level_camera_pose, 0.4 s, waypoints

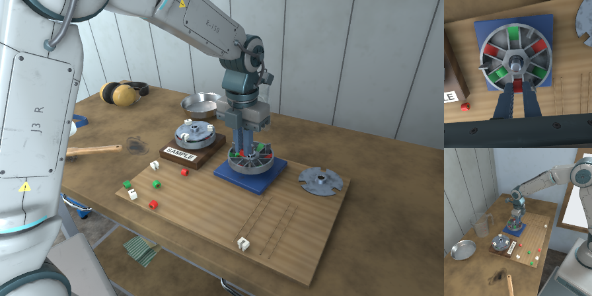R 25 410 581, 0 100 0, 80 0 -61, 13. Camera 1371, -3 57 82, 100 6 0
R506603395500600500580500439013

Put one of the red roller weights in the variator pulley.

R506604396500600500580500439009
